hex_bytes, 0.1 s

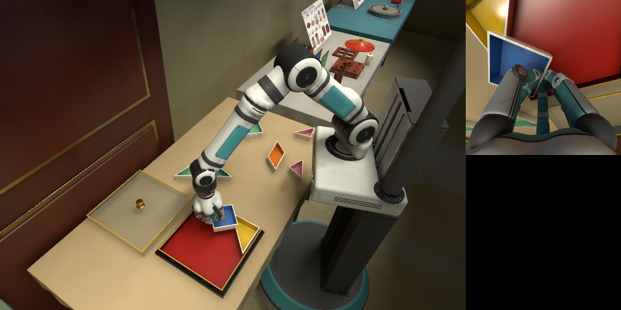R -59 936 649, 6 100 2, -94 5 34, 4, tips 0 -14 145, 7 -2 149, 3 7 147, -7 7 148, -12 -6 145. Base. Camera 1805, 2 69 73, 100 -2 0

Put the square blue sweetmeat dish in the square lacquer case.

82180F806801803811F23800800800800800800800800800800800800800800800800800800
